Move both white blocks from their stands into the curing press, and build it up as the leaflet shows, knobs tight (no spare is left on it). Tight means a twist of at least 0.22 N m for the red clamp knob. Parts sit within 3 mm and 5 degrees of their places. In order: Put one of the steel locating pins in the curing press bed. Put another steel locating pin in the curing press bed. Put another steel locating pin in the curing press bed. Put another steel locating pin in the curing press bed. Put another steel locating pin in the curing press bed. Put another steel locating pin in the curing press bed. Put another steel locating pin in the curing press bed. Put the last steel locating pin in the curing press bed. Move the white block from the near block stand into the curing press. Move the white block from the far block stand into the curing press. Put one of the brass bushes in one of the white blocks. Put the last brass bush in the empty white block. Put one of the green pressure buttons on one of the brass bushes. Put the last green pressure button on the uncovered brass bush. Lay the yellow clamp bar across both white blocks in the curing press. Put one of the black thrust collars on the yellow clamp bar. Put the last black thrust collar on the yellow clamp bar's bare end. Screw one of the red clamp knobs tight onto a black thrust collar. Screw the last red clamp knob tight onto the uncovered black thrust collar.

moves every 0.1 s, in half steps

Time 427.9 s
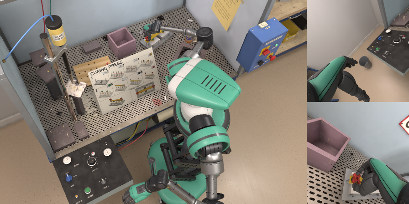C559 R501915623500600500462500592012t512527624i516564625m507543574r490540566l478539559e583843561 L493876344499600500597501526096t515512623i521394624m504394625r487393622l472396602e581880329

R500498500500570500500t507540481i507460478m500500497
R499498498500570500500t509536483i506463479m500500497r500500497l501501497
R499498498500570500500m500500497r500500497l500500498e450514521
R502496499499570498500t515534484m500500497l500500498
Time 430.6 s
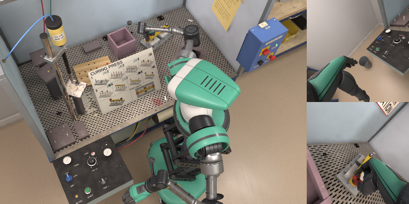C559 R500915624498600502548499588004t499532621i518558625m507545562r490543556l478542551e566846567 L493876344499600500597501526096t515512623i521394624m504394625r487393622l472396602e580880328

Rt514486503i497518500m500498507l500499503
Rt517487503i497517500m500499507r500499506l501498506
Rt519493502i496513500m500500505l500500503
R500498500t505501501i498501500r500499505l500500503
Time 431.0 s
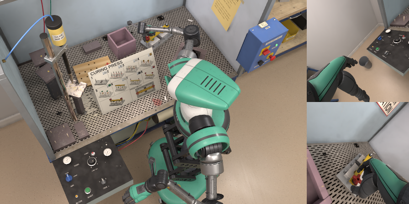C559 R500915624498600502548499588029t517516624i515578625m507543572r490541563l478539557e566847567 L493876344499600500597501526096t515512623i521394624m504394625r487393622l472396602e580880328

Rt498505500i500495500m500501502r500500502
Ri501493501r500500502l501499502
Rt497503500l501500501
Rl501500501
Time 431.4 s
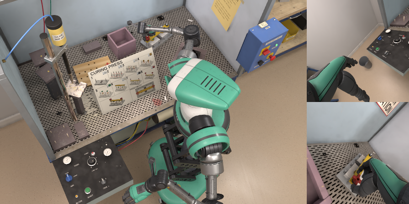C559 R500915624498600502548499588023t516520625i515573626m507544574r490540566l479539559e566846567 L493876344499600500597501526096t515512623i521394624m504394625r487393622l472396602e580880328

R500498500
R502488499496502498500t499502500
R499476496495502497500i500497499
R490466488t501515497i502483496m500500499r500500499l500500499
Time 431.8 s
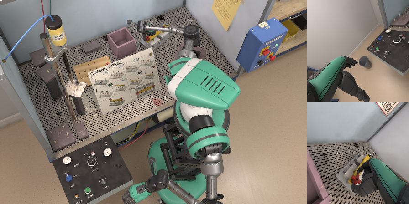C559 R500913623499600500549500587022t515521625i515573626m507544574r490541566l479539559e565846568 L493876344499600500597501526096t515512623i521394624m504394625r487393622l472396602e580880328

R477462475t503527492i504471491m500500497r500500497l500500497
R457462457500498500500t503525491i504475491
R440462443500496500500t499491502i498512503m499500502r500500501l500500502
R444472448500494500500i497517505l500499502
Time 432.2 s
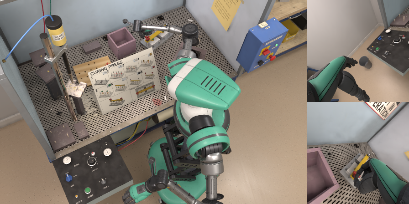C559 R494906617499600500548500588000t517540620i518551620m507544571r490540563l479539557e562845568 L493876344499600500597501526096t515512623i521394624m504394625r487393622l472396602e580880328

R472488472m500500502l500500502
R494498492
Rt500498501
R500498500
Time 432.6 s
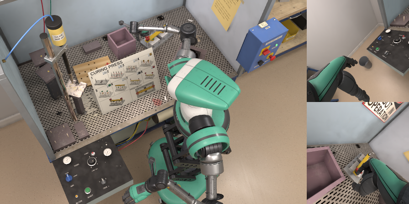C559 R489903612500600500546500589015t515526624i515567625m506544574r490540566l478539559e560844569 L493876344499600500597501526096t515512623i521394624m504394625r487393622l472396602e580880328

R482492484
R460486463500498500500
R437482443500494500500
R426482432499494498500
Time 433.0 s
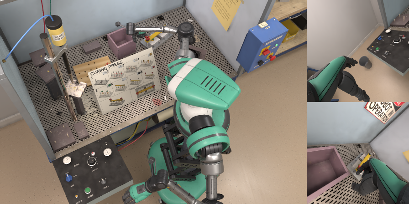C559 R484902607499600500545500589015t515526625i515567625m506544574r490541566l478539559e555844570 L493876344499600500597501526096t515512623i521394624m504394625r487393622l472396602e580880328

R419486427500494500500
R416494426500494500500
R416502426500492500500
R414508431
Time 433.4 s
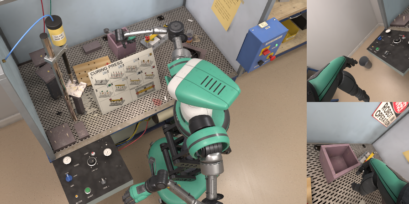C559 R465900591500600500541500591015t515526625i515567625m506544574r490541566l478539559e540842570 L493876344499600500597501526096t515512623i521394624m504394625r487393622l472396602e580880328

R414518433500494500500
R415530438498494501500
R419546445498492501500
R425560456
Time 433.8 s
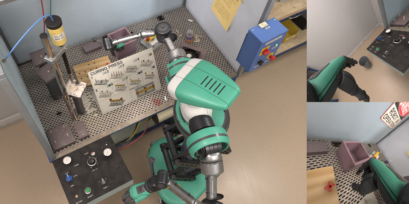C559 R448906578500600500537500593015t515526625i515567625m506544574r490541566l478539559e522842566 L493876344499600500597501526096t515512623i521394624m504394625r487393622l472396602e580880328

R436570470500496500500
R450574484500496500500
R467568498e453508474
R480554504
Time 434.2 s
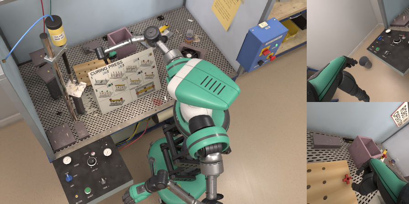C559 R437920574501600499535500594015t515526625i515567625m506544574r490541566l478539559e509844559 L493876344499600500597501526096t515512623i521394624m504394625r487393622l472396602e580880328

R489538506
R495528507
R498518504
R498508501
